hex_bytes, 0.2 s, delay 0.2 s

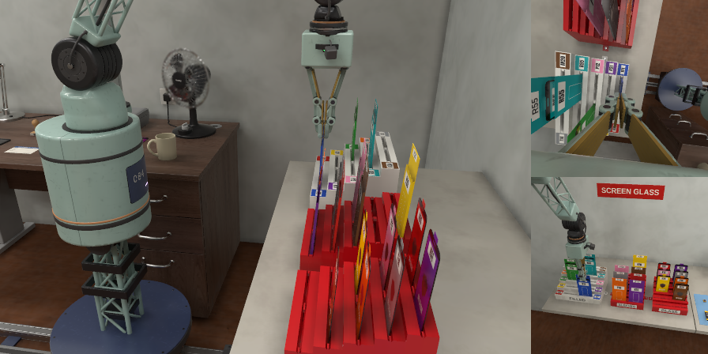R 149 342 1082, 1 100 0, -99 0 17, 1. Base. Camera 535, 0 40 91, 100 0 0

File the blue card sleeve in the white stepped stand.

800800800800800800E8A800800800
